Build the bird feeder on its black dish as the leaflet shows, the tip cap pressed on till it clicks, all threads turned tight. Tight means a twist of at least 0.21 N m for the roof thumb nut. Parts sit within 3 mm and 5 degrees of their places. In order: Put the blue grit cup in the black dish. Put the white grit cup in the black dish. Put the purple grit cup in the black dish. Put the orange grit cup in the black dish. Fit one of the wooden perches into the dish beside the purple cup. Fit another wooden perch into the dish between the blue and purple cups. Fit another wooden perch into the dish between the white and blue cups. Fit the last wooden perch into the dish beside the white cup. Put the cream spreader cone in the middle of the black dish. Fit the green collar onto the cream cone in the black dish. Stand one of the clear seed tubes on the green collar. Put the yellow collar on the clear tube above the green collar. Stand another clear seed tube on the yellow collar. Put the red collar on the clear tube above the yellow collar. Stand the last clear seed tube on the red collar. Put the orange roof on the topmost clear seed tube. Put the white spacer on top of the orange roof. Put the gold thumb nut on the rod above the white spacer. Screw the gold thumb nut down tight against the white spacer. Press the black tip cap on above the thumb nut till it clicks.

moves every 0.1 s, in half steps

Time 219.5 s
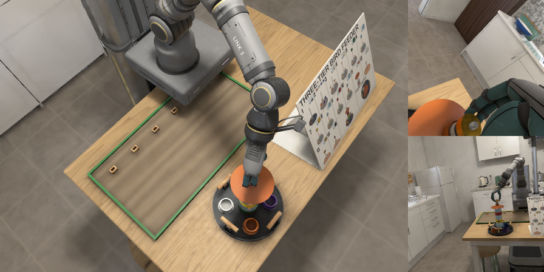C562 R519684321501600501453501412022t513521604i520556605m506556605e492615412

R500500500498608504500
R500500500499604503500
R501500502499584503500
R503500501501554502500
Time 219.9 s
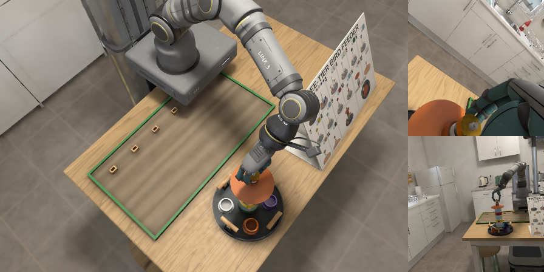C562 R519684321500600499413500451022t513520604i520555605m505555605e502627405

hold
hold
hold
hold
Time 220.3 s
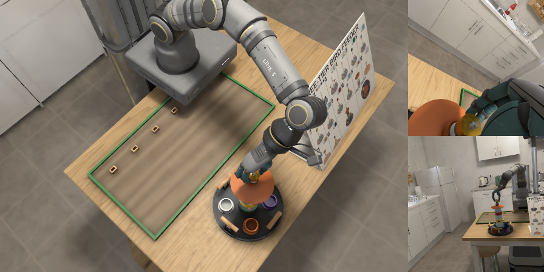C562 R519684321500600500408500461022t513521604i520556605m505556605e503630402

R500500500500498500500t502509498i500495499m500496499
R500500500500490500500t501503500i500498500m500498500
R500500500500466500500t500499500i500501500m500501500
R502500499500438500500t500499500
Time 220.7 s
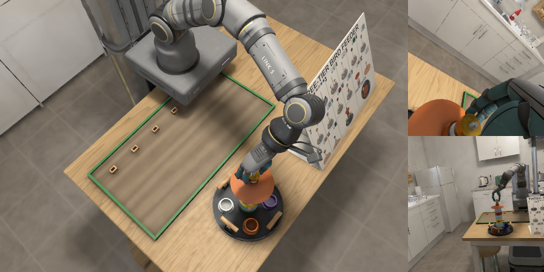C562 R519684321500600500412500452025t514519605i520557606m505557606e503628403

R502500499500414500500t500498500i500502500m500502500
R500498500500402500500t500498500i500502500m500502500
R500500500500390500500t500496500i500504500m500506500
R500500500500382500500t499498500i500504500m500505499
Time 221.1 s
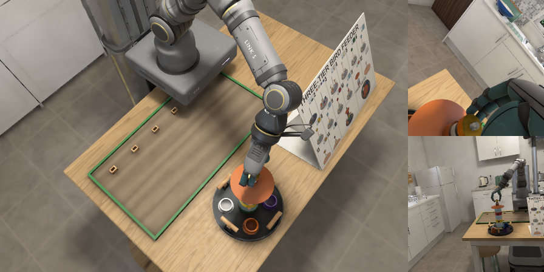C562 R519684321500600500449500414032t514517605i520561606m505561606e496618411

R500500500499378498500
R500498500499382498500m500501500
R500498500499390498500
R499496498499398498500
